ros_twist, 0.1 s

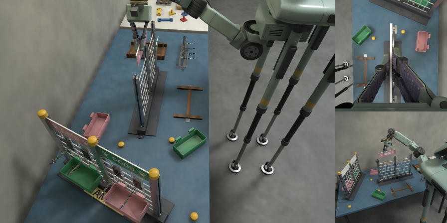R 732 314 424, -2 40 -92, 100 1 -2, 3. Base. Camera 531 1083 931, 8 -66 -75, -99 -12 0

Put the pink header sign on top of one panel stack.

twist: {linear: {x: 0.016, y: 0.041, z: -0.037}, angular: {x: 0.00, y: -0.01, z: 0.04}}
gripper: {position: 0.000}
cmd_vel: {linear: {x: 0.000, y: 0.000}, angular: {z: 0.00}}
